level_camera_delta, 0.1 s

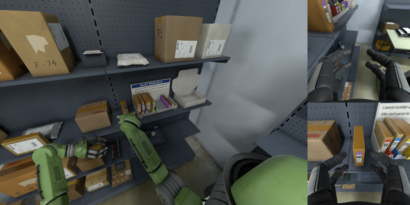R -186 487 526, -32 50 80, 93 -1 38, 55, tips 18 -35 146, 18 35 147, -18 36 146, -18 -36 146. L -306 592 363, 79 44 42, 47 0 -88, 36, tips 18 26 147, 18 -26 146, -18 -26 146, -18 26 146. Base. Head -22 35. Camera 1654, 0 58 82, 100 0 0

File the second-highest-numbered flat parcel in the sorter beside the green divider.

R498503504500500500501t500501500i500500500m500500500r500500500 L500500500500500500501t500500500i500500500m500500500r500500500 B500500500
